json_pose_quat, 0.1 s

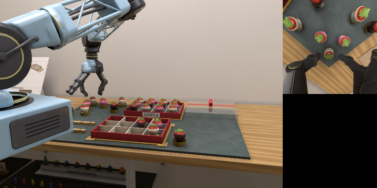R 744 380 90, -4 1 -100, -90 43 4, 55, tips 0 -40 176, 30 124 157, 0 38 178, -30 123 158. Camera -206 -567 353, 81 54 -21, 55 -83 -2
{"arm": {"position": [0.744, 0.380, 0.090], "rotation": [0.014, 0.532, -0.846, -0.012], "gripper": 0.055, "thumb": [0.000, -0.040, 0.176], "index": [0.030, 0.124, 0.157], "middle": [0.000, 0.038, 0.178], "ring": [-0.030, 0.123, 0.158]}}

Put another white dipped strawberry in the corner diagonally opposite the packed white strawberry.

{"arm": {"position": [0.750, 0.390, 0.084], "rotation": [0.008, 0.532, -0.846, -0.012], "gripper": 0.056, "thumb": [0.000, -0.041, 0.176], "middle": [0.000, 0.038, 0.177], "ring": [-0.030, 0.125, 0.157]}}
